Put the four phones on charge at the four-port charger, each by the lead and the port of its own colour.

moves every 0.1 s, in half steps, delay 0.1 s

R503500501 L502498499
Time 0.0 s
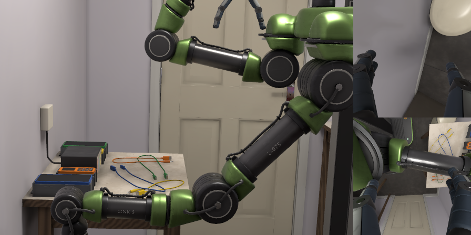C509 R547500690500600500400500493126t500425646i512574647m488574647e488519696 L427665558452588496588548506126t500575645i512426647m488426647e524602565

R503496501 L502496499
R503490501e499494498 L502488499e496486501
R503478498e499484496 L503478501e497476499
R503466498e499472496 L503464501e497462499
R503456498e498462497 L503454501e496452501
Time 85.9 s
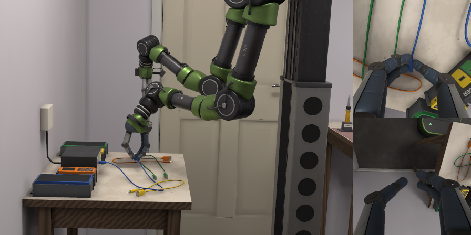C509 R467583836503598483520483404016t500483646i512516647m488516646e539563793 L464620733494600496414493449001t500508644i512490646m488489646e547563686

L499516496508502487500
L499526496511502482500t500493497i500506498
L499530496511500482500
L499528496509500486500
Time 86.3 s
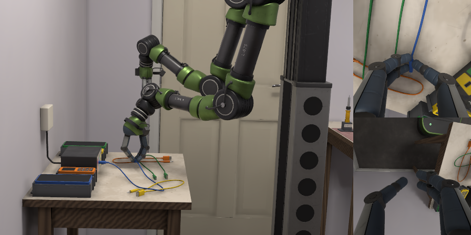C509 R467583836503598483520483404016t500483646i512516647m488516646e539563793 L464623733501600500413501450001t500508644i512491646m488489646e546563686

L500522497
L503514498
hold
L503502498t500494498i500504498m500506498
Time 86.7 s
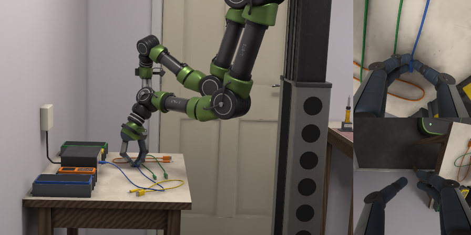C509 R467583836503598483520483404016t500483646i512516647m488516646e539563793 L464627733506600504414507450001t500508644i512491646m488489646e544562687

Lt500501500i500500499m500502499
Lt500507501i500495501m500497500
Lt500509501i500494501m500495500
Lt500508502i500494502m500494501
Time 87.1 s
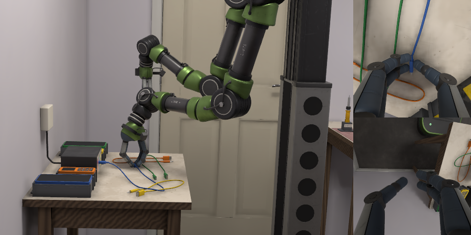C509 R467583836503598483520483404016t500483646i512516647m488516646e539563793 L464627732506600503414507450006t500512644i512488646m488488646e544562687

Lt500505501m500497500
L502496499498500504500t500504501i500498500m500499500
L501492502495500511500
L502486506490500517500
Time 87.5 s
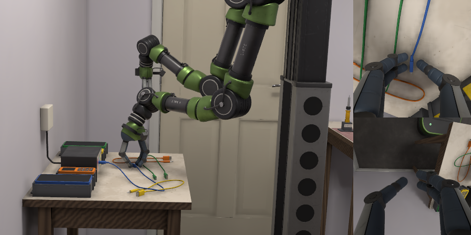C509 R467583836503598483520483404016t500483646i512516647m488516646e539563793 L464627733505600503414506450016t500518645i512484647m488484646e544562687

L506482508488500521500t500499500
L511482512490500520500
L517486513492500513500
L518494511
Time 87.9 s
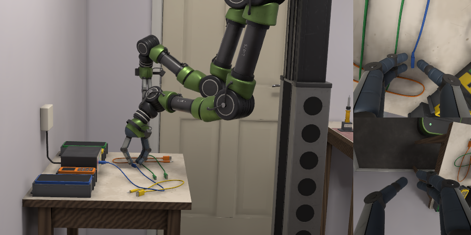C509 R467583836503598483520483404016t500483646i512516647m488516646e539563793 L465624734494600497414493450016t500517645i512484646m488484646e547563687

L516502508
L512506503
L508508501
L504508499
